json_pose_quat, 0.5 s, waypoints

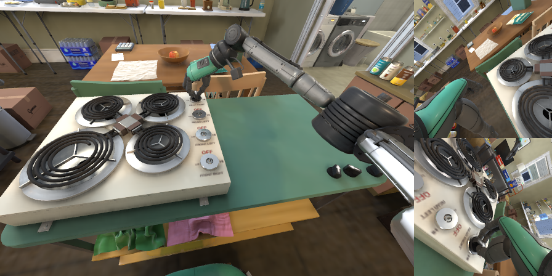R 699 -73 898, 33 4 -94, 0 100 4, 9, tips 15 36 124, 23 60 125, 6 61 125, -10 43 56, -22 41 51. L 517 380 1024, 0 0 -100, -100 0 0, 96, tips 15 12 123, 21 -106 124, 4 -106 125, -13 -107 122, -28 -104 102. Base. Head -10 33. Camera 193 -15 1193, 67 -14 -73, -17 -98 4
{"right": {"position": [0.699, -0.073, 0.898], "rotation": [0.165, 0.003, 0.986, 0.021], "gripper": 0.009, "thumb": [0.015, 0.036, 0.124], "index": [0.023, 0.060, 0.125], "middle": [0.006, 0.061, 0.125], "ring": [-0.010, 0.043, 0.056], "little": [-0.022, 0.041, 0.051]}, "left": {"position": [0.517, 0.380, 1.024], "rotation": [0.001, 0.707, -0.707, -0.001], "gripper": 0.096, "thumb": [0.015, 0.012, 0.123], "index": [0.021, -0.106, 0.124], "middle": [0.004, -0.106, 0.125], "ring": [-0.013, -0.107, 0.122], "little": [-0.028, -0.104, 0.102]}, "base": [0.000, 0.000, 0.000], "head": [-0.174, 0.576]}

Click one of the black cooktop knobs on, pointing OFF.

{"right": {"position": [0.699, -0.073, 0.900], "rotation": [0.166, 0.004, 0.986, 0.022], "gripper": 0.021, "thumb": [0.015, 0.027, 0.124], "index": [0.024, 0.068, 0.125], "middle": [0.007, 0.067, 0.125], "ring": [-0.010, 0.042, 0.057], "little": [-0.021, 0.041, 0.052]}}
